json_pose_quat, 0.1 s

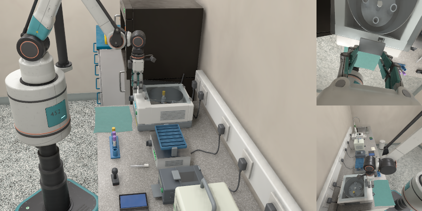R 434 293 1118, -2 -2 -100, 71 -71 0, 69. Camera 1344 -856 1863, -48 72 -51, 82 57 4
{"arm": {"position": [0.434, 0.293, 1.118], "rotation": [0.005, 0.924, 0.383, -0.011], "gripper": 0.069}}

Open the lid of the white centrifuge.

{"arm": {"position": [0.437, 0.297, 1.139], "rotation": [0.008, 0.924, 0.383, -0.015], "gripper": 0.066}}
